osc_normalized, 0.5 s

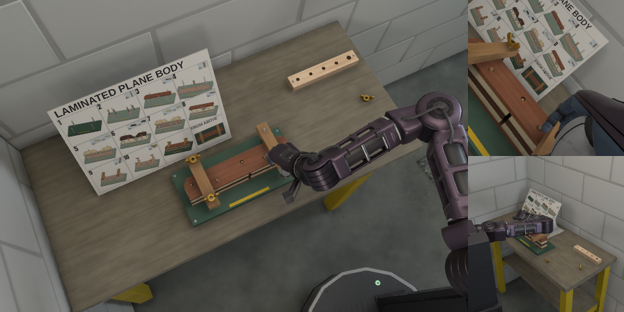R 343 -498 152, 1 -1 -100, 46 -89 1, 19, tips 13 17 105, 13 61 105, 5 37 62, -8 34 55, -18 33 50. Base. Camera 529 -175 1177, -8 -34 -94, -98 19 1

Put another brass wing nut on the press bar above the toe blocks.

[-0.629, -0.138, -0.253, 0.008, 0.011, 0.207, 0.54, 0.000, 0.000, 0.000, 0.000, 0.000, 0.000, 0.000, 0.000, 0.000, 0.000, 0.000, 0.000, 0.000, 0.000, 0.000, 0.000, 0.000, 0.000]
